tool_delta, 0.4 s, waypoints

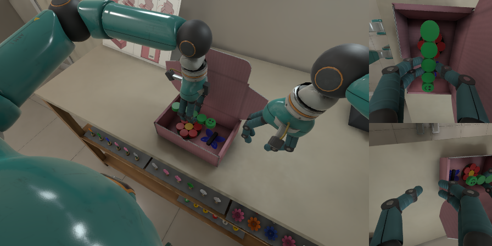R 166 409 235, -18 98 11, -82 -21 53, 31, tips 0 -25 146, 12 23 147, -12 24 147. L 11 448 359, 0 100 1, 55 -1 83, 21, tips 0 17 146, 12 -23 147, -12 -19 146. Base. Camera 1320, -4 81 58, 100 4 0

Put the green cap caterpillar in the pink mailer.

R500501500500500500501t500500500i500500500m500500500 L502501524500499500485t500491497i500508498m500508498
